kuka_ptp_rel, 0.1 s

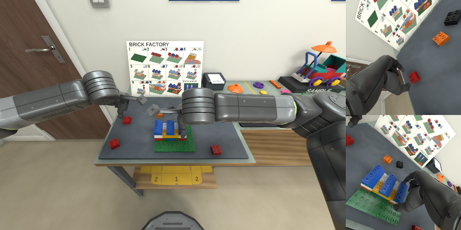R joints 103 27 -83 121 58 -97 90, 473 -38 73, 0 0 -100, 100 1 0, 50, tips 15 3 124, 16 90 125, 6 44 70, -10 40 62, -21 40 56. L joints 105 48 -86 114 56 -90 59, 548 217 75, 0 26 -97, -100 2 0, 24, tips 15 -20 124, 15 -74 125, 6 -44 74, -10 -40 66, -21 -39 59. Torso joints 157. Base. Head 0 34. Camera 184 1 435, 70 0 -72, 0 -100 0

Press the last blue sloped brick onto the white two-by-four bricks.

R: PTP_REL {A1 0.19, A2 0.02, A3 0.21, A4 -0.02, A5 0.29, A6 -0.14, A7 -0.10}
R: GRIP(48.1)
R: SET_thumb({thumb_x 0.1, thumb_y 1.3, thumb_z 0.0})
R: SET_ring({ring_x 0.1, ring_y -0.2, ring_z 1.5})
L: GRIP(24.0)
